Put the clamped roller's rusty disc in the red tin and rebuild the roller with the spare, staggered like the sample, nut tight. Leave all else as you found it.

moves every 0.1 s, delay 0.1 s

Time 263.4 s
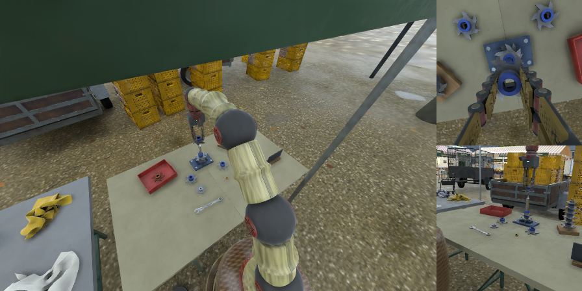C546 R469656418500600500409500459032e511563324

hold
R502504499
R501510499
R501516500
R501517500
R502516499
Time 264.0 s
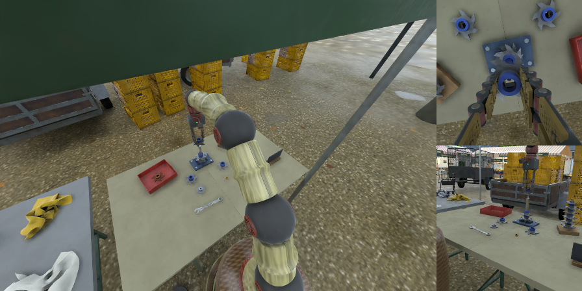C546 R469662418500600500409500459032e510565326

R502513498
R502511498
R501512499
R501519499
R501525499
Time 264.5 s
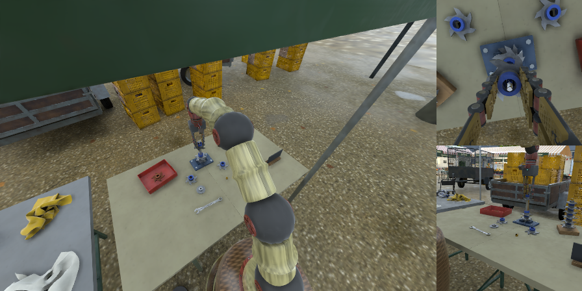C546 R469670418500600500409500459032e509568327

R501527499
R501525499
R502519499
R502514499
R501508499
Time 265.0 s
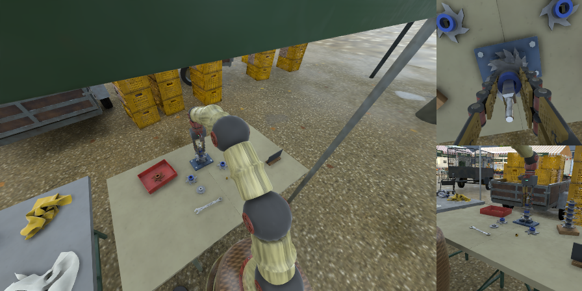C546 R469684418500600500409500459032e508572330

R501505499500500500511
R501501499
hold
hold
hold
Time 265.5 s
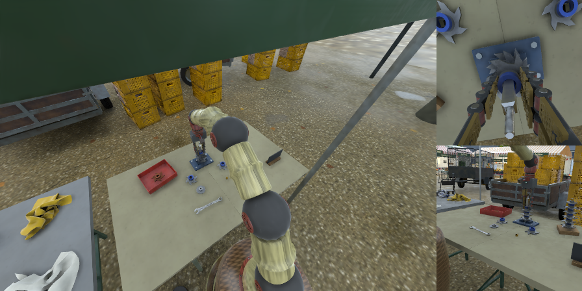C546 R469687418500600500409500459039e508573331

hold
hold
hold
R501487499
R501475499
R501460500
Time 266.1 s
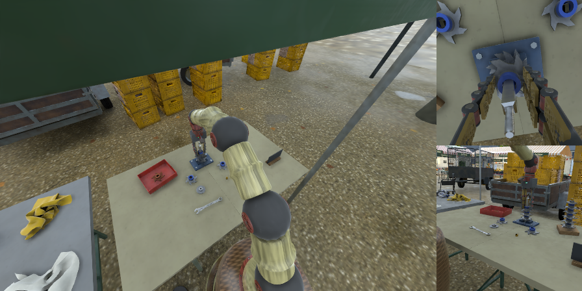C546 R469684418500600500409500459043e509571329

R502452499500500500507
R502447499
R504448498
R517456496
R531467493
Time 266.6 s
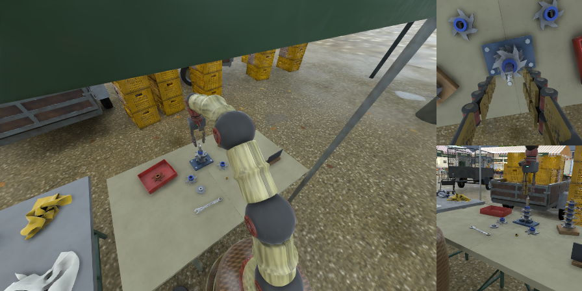C546 R470658418500600500409500459045e512562323

R543484490
R549501488
R549516489
R544524490
R537534492
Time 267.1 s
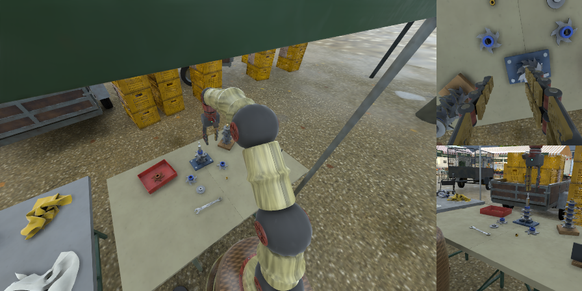C546 R493657413499600500409500459050e523555317

R530540493
R522546494
R516547496
R511547497
R507543497
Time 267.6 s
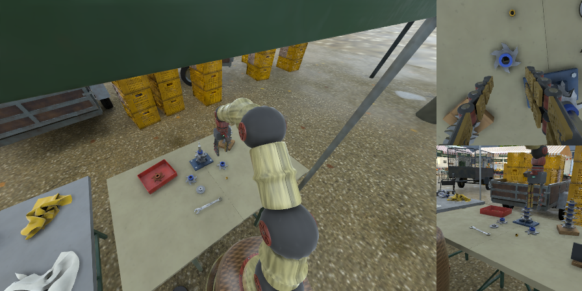C546 R506682410500600500409500459050e526561322

R504536497
R502528498
R501519499
R500512500
R501506499
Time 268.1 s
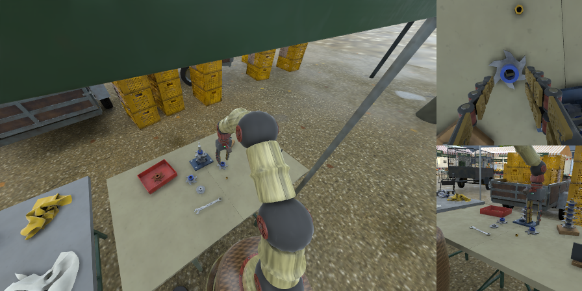C546 R507699410500600500409500459050e525567327

R501501499
hold
hold
hold
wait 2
R500498500
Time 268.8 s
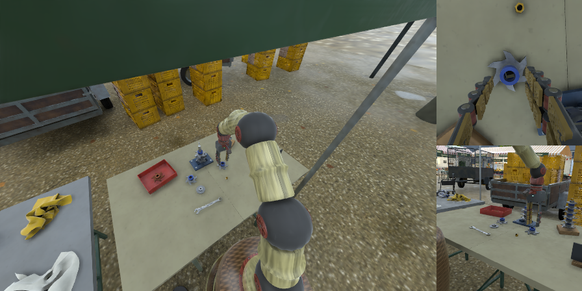C546 R507700410500600500409500459050e525567328

hold
hold
hold
R501506499
R502513499
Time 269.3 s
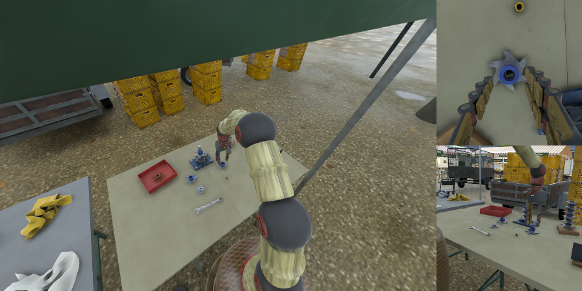C546 R507701410500600500409500459050e525568328

R502516498
R501514499
R500511499
R501508499
R501504499
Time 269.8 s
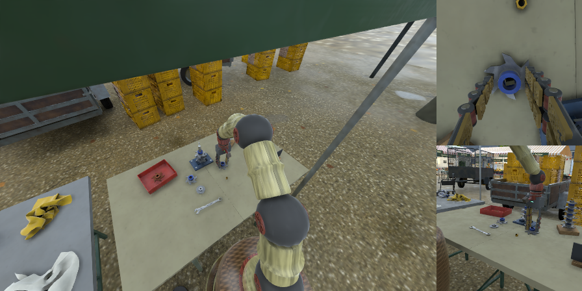C546 R507709410500600500409500459050e524572331

hold
hold
R501498499500501500460
R501498499500501500460
R501498500500500500460
hold
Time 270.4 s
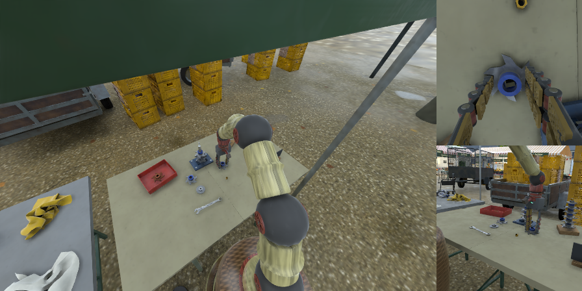C546 R507709410500600500409500459050e524572331

R501499499500500500460
R501499499501500500460
R500498499501500501465
hold
R501498499500500500500
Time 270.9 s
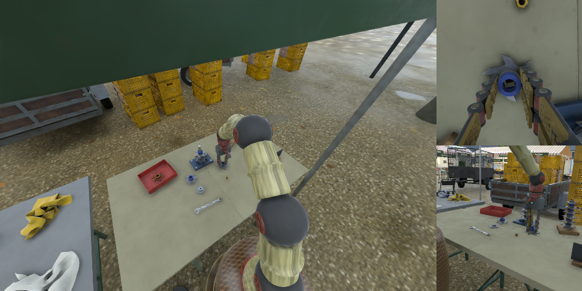C546 R507709410499600501409500459033e525572331

hold
hold
hold
R501488499
R501476499
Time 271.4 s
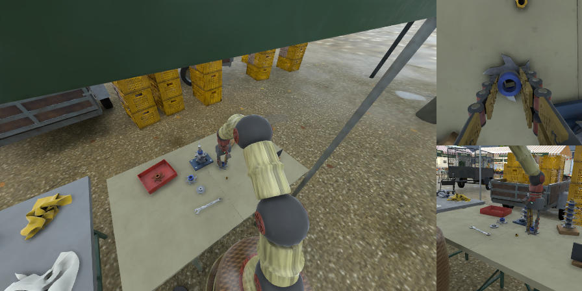C546 R507709409500600500409500459032e525571330

R501461500
R500453499
R498448500
R496448500
R494448502
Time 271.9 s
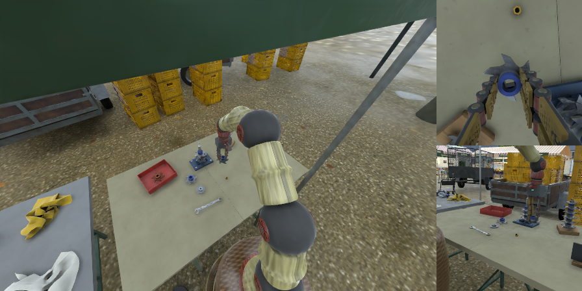C546 R506687410500600501409500459032e526560321

R491449503
R486450503
R481452503
R475456505
R469461506
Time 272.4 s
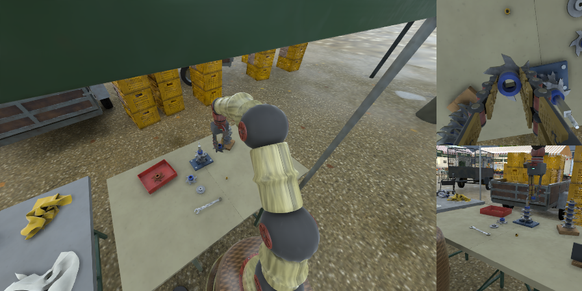C546 R498661412500600501409500459032e524554316

R462470508
R457479509
R457489509
R461497508500500501500
R471507505
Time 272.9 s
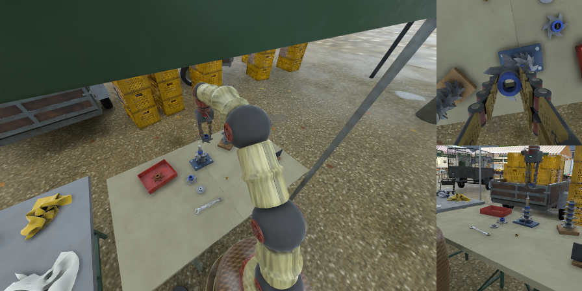C546 R477649417501600500409501459032e514560322

R481512503
R491513501
R498510500
R502504499
R502500499
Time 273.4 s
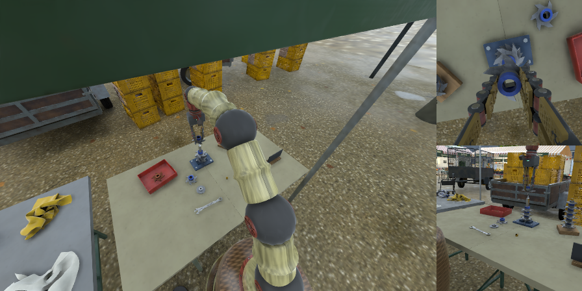C546 R469656418500600500409500459032e511563324

hold
hold
R501503499
R501509499500501500500
R501516499
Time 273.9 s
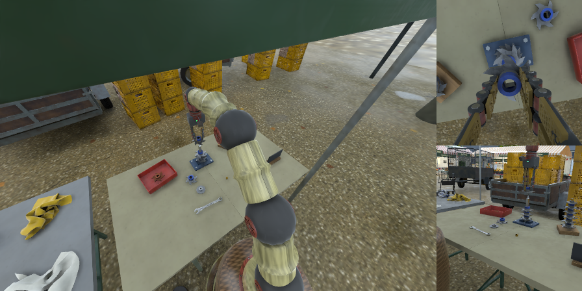C546 R469657418500600500409500460032e511564325

R502518499
R502517499
R502513499
R501511499
R501511499
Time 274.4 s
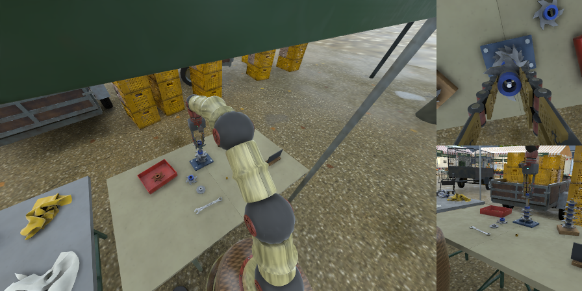C546 R469667418500600500408500460032e510566326

R501516499
R501521499
R501520499
R501513499
R501508499
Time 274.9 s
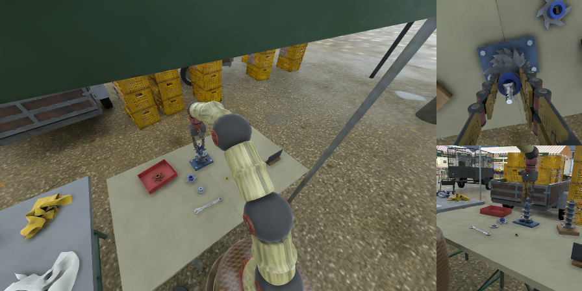C546 R469677418500600500408500460032e509570328

R501505499500500500511
R501502499
hold
hold
hold
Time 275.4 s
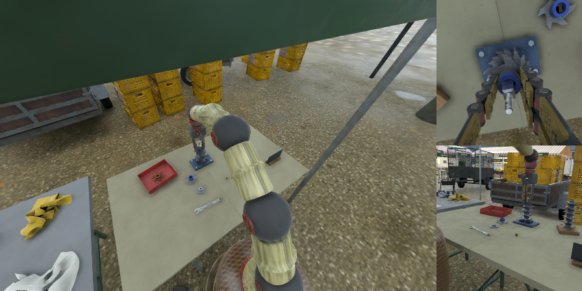C546 R469680418500600500408500460039e509571329

hold
hold
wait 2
R501489499
R501477499
R502463499
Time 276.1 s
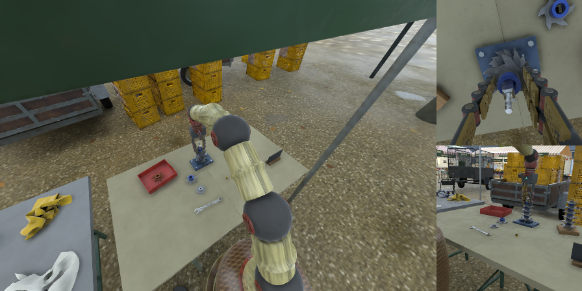C546 R469677418500600500408500460043e509569328

R502455498500500500507
R500450496
R497454490
R492467476
R487484461
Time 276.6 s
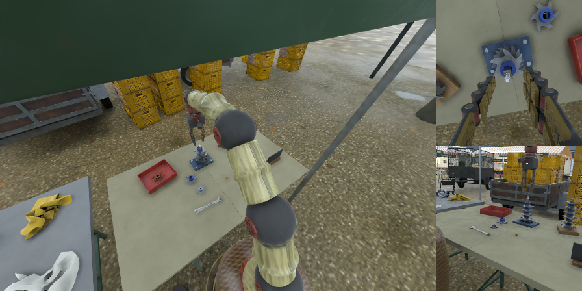C546 R467654415500600500408500460049e511560320

R484500454
R484509455
R486520459
R488528464499499501500
R491536470
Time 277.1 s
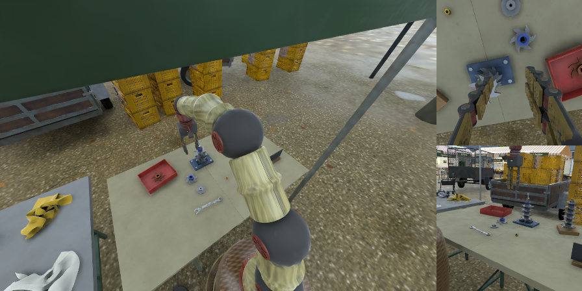C545 R459659393500600501408501460050e510553308

R493541477
R495544483500500500500
R497545487
R498543491
R499538495
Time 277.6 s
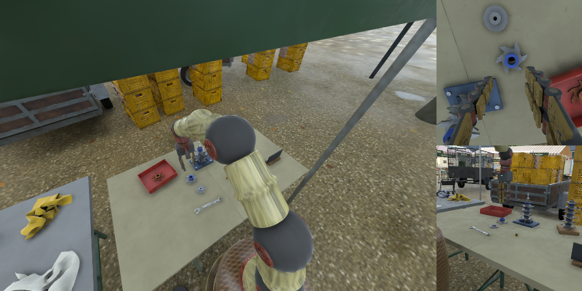C546 R455683383501600500409501459050e505559310

R501532497
R501525498
R502518498
R501512499
R501504500
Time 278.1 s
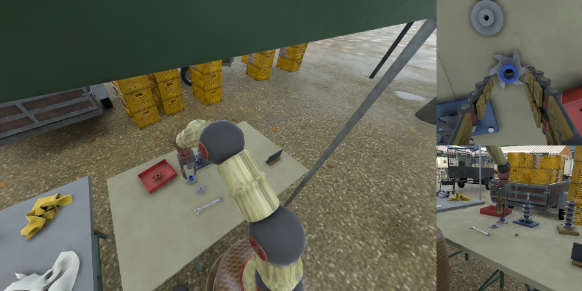C546 R455699382500600500409500459050e502565314

hold
hold
hold
R502506499
R502513499
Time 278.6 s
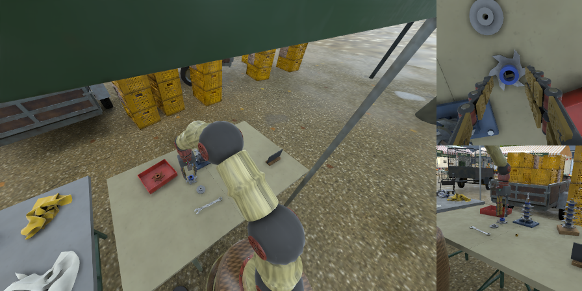C546 R455701382500600500409500459050e501565315

R502516499
R501513499
R501511499
R501508499
hold
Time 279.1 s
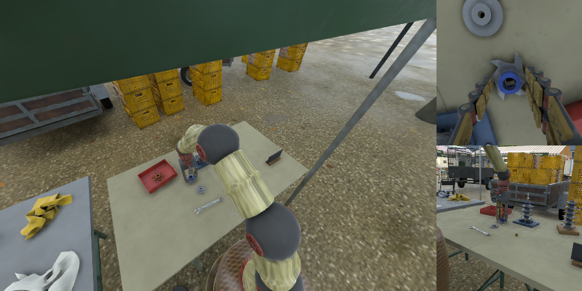C546 R455709382500600500409500459050e499569317

hold
R501498499500500500460
R501499499500500500460
R501499500500500501460
R501498500
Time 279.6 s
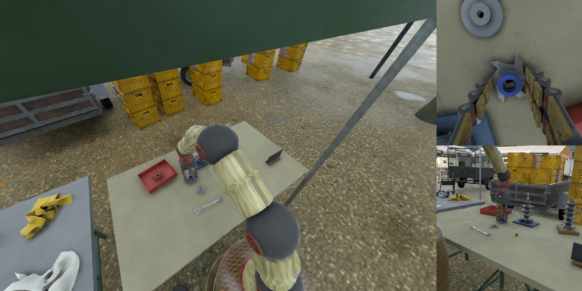C546 R455709382500600500409500459050e499569317

hold
hold
R501498499500499500460
R501498499500499500464
hold
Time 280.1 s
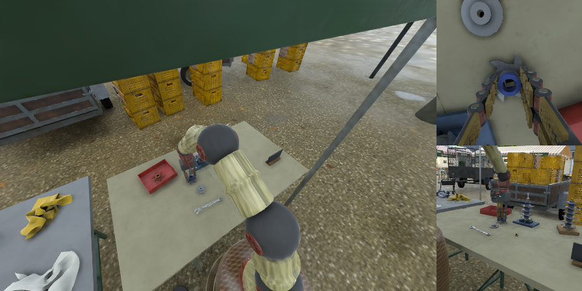C546 R455709382500600500409500459033e500569317

hold
hold
hold
hold
hold
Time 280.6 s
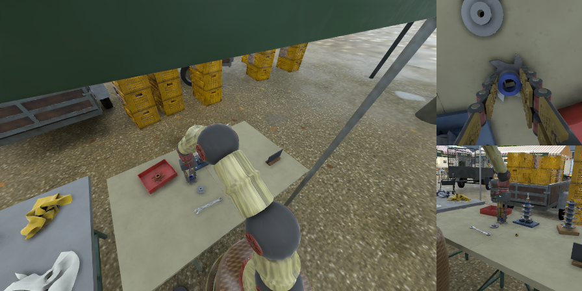C546 R455709382500600500409500459032e500569317

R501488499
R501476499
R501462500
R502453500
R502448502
